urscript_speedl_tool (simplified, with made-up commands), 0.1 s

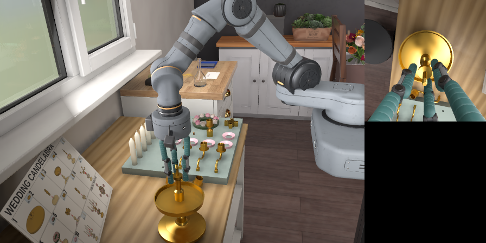R -50 548 794, 2 100 0, -76 1 -65, 34. Camera 746, -3 43 90, 100 7 0

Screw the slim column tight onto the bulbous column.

speedl(in_tool([0.002, -0.001, -0.004, 0.01, -0.02, -2.18]), a=5)
rq_move(187)
